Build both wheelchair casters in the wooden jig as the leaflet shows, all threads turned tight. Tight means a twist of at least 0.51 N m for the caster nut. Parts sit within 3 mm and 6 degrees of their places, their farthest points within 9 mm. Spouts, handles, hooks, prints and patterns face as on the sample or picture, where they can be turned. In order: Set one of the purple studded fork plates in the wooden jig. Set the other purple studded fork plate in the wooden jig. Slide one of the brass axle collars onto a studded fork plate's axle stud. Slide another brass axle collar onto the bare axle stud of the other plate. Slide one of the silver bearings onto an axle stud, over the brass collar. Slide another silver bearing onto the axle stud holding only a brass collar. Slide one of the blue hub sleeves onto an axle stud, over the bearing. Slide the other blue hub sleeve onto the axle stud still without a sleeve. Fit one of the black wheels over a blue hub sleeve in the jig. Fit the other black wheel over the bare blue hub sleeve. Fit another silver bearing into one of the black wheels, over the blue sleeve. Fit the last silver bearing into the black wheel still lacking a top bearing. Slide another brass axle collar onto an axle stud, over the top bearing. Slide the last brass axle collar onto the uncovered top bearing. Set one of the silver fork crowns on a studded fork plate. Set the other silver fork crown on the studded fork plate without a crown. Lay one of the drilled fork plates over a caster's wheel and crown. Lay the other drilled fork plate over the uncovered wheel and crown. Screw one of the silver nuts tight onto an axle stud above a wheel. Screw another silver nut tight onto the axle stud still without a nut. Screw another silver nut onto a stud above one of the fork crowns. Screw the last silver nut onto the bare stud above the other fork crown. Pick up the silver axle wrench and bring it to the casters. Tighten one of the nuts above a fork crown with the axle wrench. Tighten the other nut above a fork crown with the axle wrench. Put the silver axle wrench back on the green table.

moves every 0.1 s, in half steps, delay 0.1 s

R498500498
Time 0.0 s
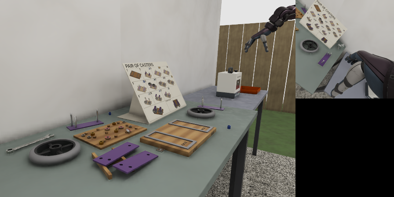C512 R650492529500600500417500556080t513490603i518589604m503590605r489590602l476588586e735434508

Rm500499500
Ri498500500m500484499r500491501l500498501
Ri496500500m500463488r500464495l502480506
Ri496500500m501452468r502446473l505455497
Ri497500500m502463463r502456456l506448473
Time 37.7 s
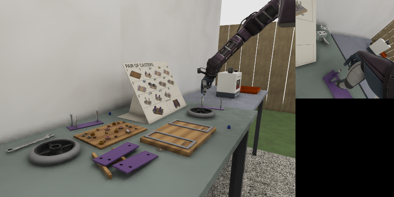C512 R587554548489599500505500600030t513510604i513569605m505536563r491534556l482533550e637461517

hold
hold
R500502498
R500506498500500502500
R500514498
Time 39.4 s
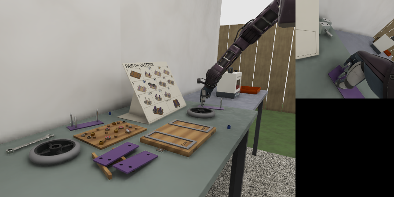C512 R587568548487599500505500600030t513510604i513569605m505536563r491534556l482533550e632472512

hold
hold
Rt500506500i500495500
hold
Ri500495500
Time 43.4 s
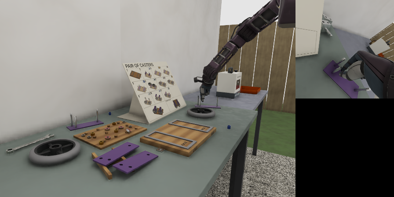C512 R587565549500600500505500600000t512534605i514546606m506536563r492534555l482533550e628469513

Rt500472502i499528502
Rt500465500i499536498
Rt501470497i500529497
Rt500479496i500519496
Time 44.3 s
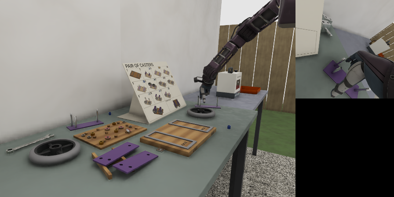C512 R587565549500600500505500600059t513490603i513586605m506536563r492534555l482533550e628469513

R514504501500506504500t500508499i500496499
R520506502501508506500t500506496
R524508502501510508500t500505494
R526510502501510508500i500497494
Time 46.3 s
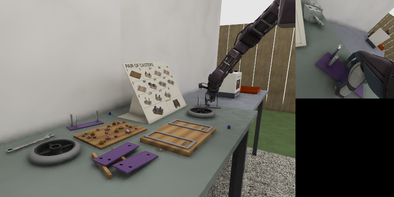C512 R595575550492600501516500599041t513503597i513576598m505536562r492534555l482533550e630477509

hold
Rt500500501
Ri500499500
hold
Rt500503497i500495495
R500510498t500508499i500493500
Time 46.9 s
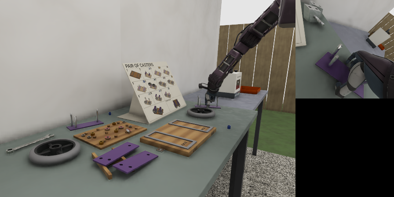C512 R595575550492600501516501599040t513503597i513576598m505536562r492534555l482533550e630477509

R500512498t501521497i502481497m500500498r500500498l500500498
R500512498t503531493i504473492m500500497l501500498
R500514498t502527493r500500497
R500514498t502518496i502484495m500500497l501500498
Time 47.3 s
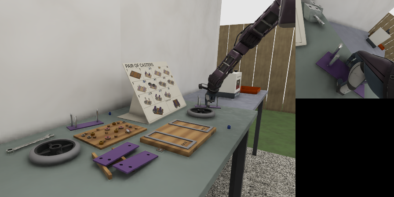C512 R594576550492600501516500599028t513511595i514566595m505537560r492534554l482533548e630478508

R500514498500498500500t501514498i501488497m500500497r500500498
Rt500510500i500493499r500500498l500500498
Rt500506501i500498501m500500497r500500498l500500498
Rt500502501i499503501r500501498l500501499
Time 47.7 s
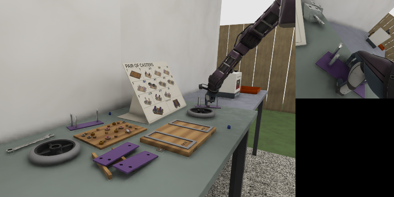C512 R594576550491600502516500599029t513510594i514566595m505537557r492534551l483533546e630478508

Rt500501501m500500499r500501499
Rm500500501
Ri500500501
R500514498
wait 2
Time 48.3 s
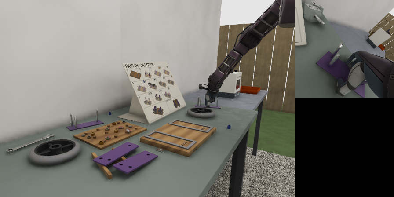C512 R594576550491600501516500599030t513509593i513567595m505537556r492534550l482534545e630478508

Rm500500499
Rr500501499l500500499
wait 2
R500512496m500501499l500501499
hold
R500510498r500500499
R500508496
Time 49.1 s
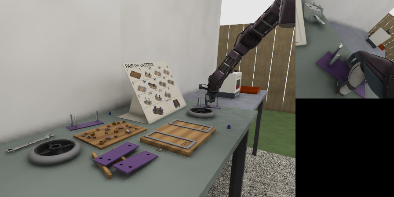C512 R594576550491600501516500599031t513509593i513567595m505538555r492535549l482535544e630478508

hold
R500506498
hold
R500504498
hold
Rt500502500i500499499
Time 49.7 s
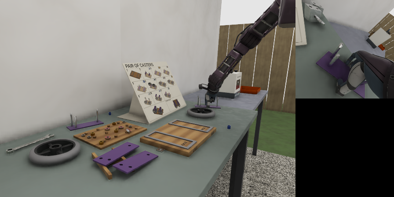C512 R594576550492600501515500599031t513509594i513568595m505538555r492535548l482535544e630478509

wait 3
R502502498t500503499i500497499
R502500498
R500498498
R500496498t500503499i500498499
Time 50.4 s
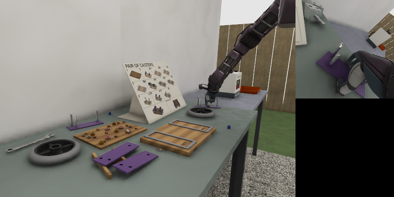C512 R594576550492600501515500599030t513510593i513567593m505538555r492535548l482535544e630478509

hold
R500496498
R500496498
R500494498i500498499
R500494498
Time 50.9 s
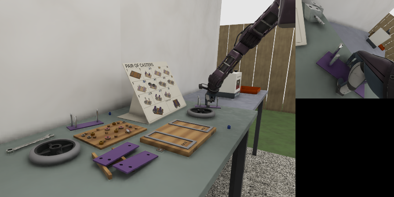C512 R594575550492600501515500599029t513511592i513567593m505538555r492535548l482535544e631477509

hold
Rt500505498i501495498m500500499
Rt500501498i500498499m500499502r500500502l500499502
Rt501504499i501495500m500499508r500499507l500498506
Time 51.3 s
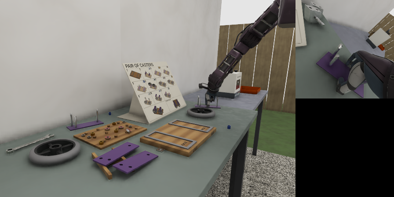C512 R594575550492600501515500599025t513513592i513564592m505538554r492535548l482535544e631477509

Ri500496501
Rt500502500i500495500
Rt500502500i500495500
R500498498t500504500i501495500
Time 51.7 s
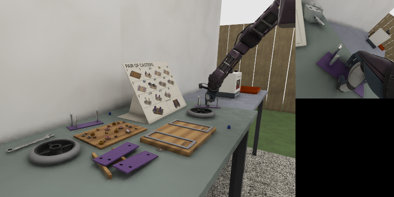C512 R594575550492600501515500599018t514517591i514559592m505536562r492534555l482533549e631477509

Ri501495500
Rt501504500i501495500
Rt501504500i501495500
Ri500495500
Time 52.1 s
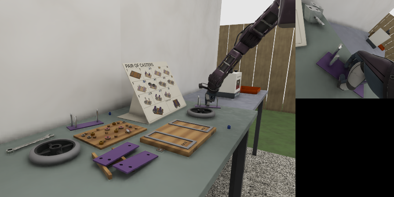C512 R594575550492600501515500599011t514521591i515553592m505537562r492534555l482533550e631477509

Rt500504500i500495500
Rt500504500i500495500
Rt500504500i501495500
Rt500504500i501495500
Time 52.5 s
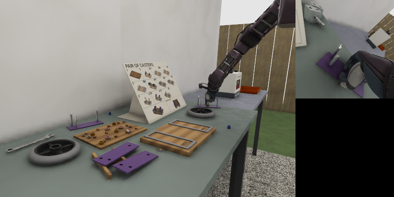C512 R594575550492600501515500599004t515525591i515547592m505537562r492534555l482533550e631477509

Rt500503500
Rt500504500
R500498498t499493500i498514500
R500494498500500498500t498483501i497523500
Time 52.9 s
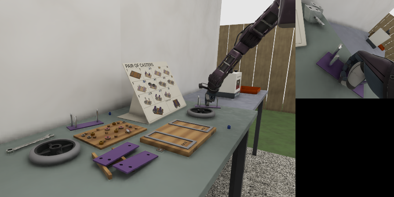C512 R594575550492600501515500599000t515529591i516543592m505537562r492534555l482533550e631477509

R500488498500500496500t498474507i497530507
R498482498499500492500i498521506
R498478498499500490500i499512505
R498478498499500490500
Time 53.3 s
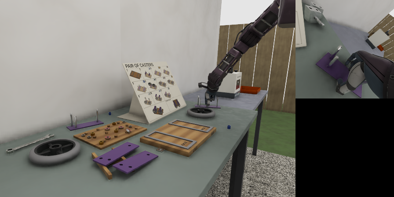C512 R594573550495600501515500599034t513507597i513572598m505537562r492534555l482533550e631475510

R500484498499500492500
R500490498
hold
hold
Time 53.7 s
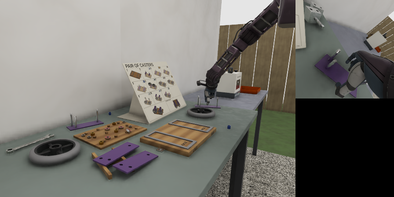C512 R594570550500600500515500599040t513503598i513576599m505537562r492534555l482533550e630473511

hold
Rt500499501i500502501m500500502
Rt500495504i502506504m499502515
Rt501491506i504507506m499515533
Rt501490504i505508504m500543539
Rt501492501i505507501m501546528
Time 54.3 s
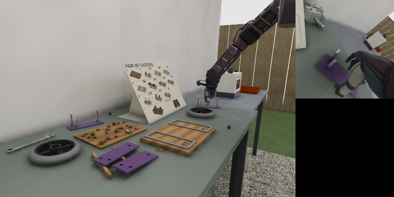C512 R594570550500600500515500599049t513498602i514582603m504538578r492534555l482533550e630473511

Rt499495500i504505500m501536510
Rm501519501
Rm500509499
hold
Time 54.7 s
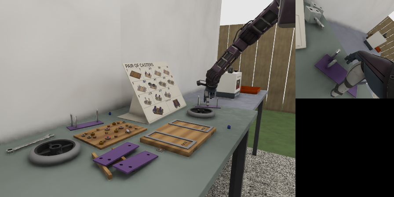C512 R594570550500600500515500599080t513490603i520590604m505585606r492534555l482533550e630473511

Rt500507501i500496501m500496499
Rt500515501i500488501m500488500
R500500498i500487501m500487500
Rt500505500i500490500m500494500
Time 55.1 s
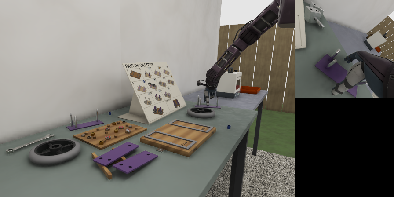C512 R594570550500600500515500599075t512496604i520584605m505584605r492534555l482533550e630473511

R500502498t500503500i500496500m500495500
R500502498t500505500i500499500
R500502498t500502500i500499500
R500502500
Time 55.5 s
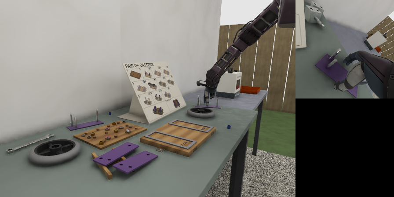C512 R594570550500600500515500599058t512504604i520575606m505575605r492534555l482533550e630474511

R500504498
R500502498
hold
hold
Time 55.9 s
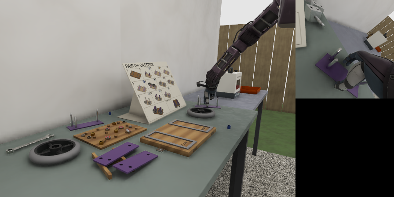C512 R594571550500600500515500599057t512505604i520574605m505574605r492534555l482533550e630474510

R500500498
R500502498
R500506498
R500508498
R500510498
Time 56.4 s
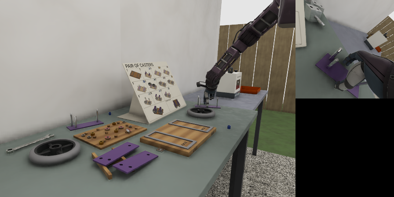C512 R594572550500600500515500599057t512505604i520574605m505574605r492534555l482533550e629475510

R502510498500502500500
R502508498
R502510496
R500512496
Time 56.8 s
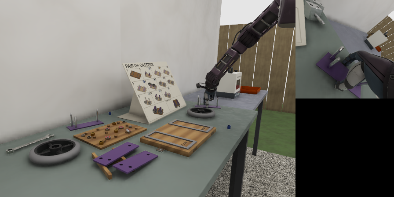C512 R594573550500600500516500599056t512505604i520574605m505574605r492534555l482533550e628476509

R500514496m500500501
hold
Rt501500500
hold
hold
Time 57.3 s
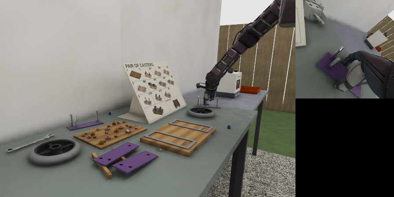C512 R594574550500600501516499599057t512504604i520573605m505574605r492534555l482533550e628477509

R502510496t501506501i500495500m500495501
R502508496
R500506496t500506500
Rt500504500i500495500
Rt500504500i500495500m500495500
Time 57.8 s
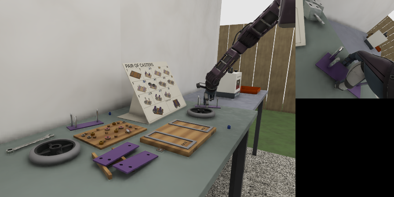C512 R594573551500600501516499599052t513506605i520569605m506573605r492534555l482533550e628477509

Rt500499500i500495500m499500500
Rt500501500i500499500m500499500
Rt500509500i499496500m500497500r500500499
Rt501516499i499493499m500494499r500500497l501500498
Rt501520498i499490499m500491499
Rt501518498
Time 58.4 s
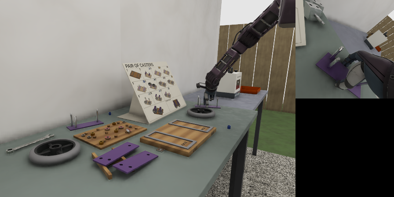C512 R594573550500600500516500599047t512509605i520567605m506569605r492534554l482533549e628477509

Rt501514499i500489499r500500498l501500498
Rt501507499i500492499m500499500r500500498
Rl500500498
R500504496
R500502496
R500500496t501508500l500501500
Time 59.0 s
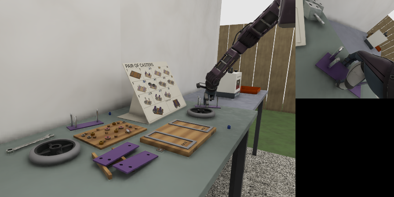C512 R594573550500600500517500599046t512509604i520567605m506568605r492534551l482533546e628477509

hold
R500498496
R500496498i499493500
R500496498r499500501
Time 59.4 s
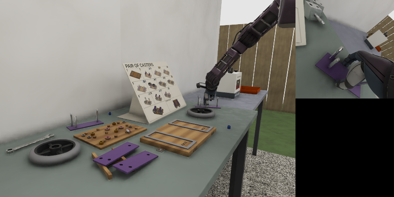C512 R594573550500600500516500599045t512509604i520566605m506568605r492534551l482534546e629476509

R500494498t501508500m499498500
R500494498t500508499i500494499m499497500
R500494498t500508499i500494499m500495500r500501500
R500494498t500509499r500501499
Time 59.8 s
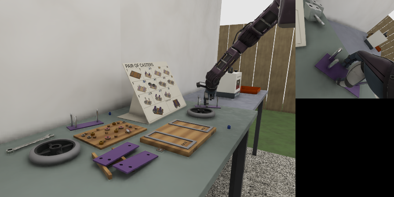C512 R594572550500600500516500599036t513515604i520562605m505565605r491534551l482534546e629475510

R500494496t500508499i499494499m500495499
Rt500507499i499495499m500495499r500500499l500500499
Rt500500501i500498501m500497501r500499505l500499504
Rt500500501i501499501m500497501
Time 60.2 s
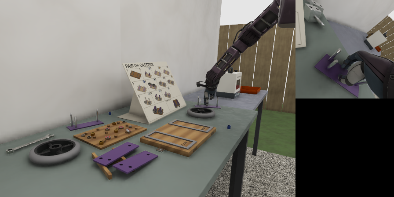C512 R594571550500600500516500599019t513525603i519554604m505559604r492535551l482534546e630475510

Rt500500501i501499501m500497501
Rt500502500i500496500m500495500
Rt500503500i500496500m500495500
Rt500503500i500495500m500495500
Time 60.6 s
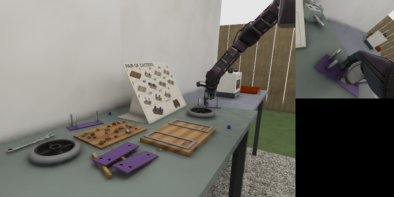C512 R594571550500600500516500599016t513525604i520552605m505555605r492534556l482533550e630475510

Rt500503500i500495500m500495500
Rt500503500i500495500m500495500
Rt499503500i500495500m500495500
Rt499498500i500495500m500495500
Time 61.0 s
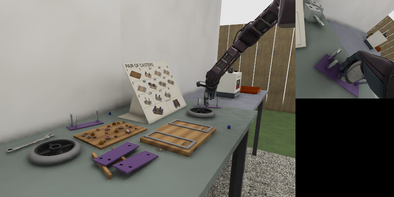C512 R594571550500600500516500599006t513528604i520546605m505549605r492534556l482533550e630475510

Rm500495500
Rt500499500i500499500m500499500
R500490498t500489501i501520501m500517500
R500480498t500483501i501523501m500521500
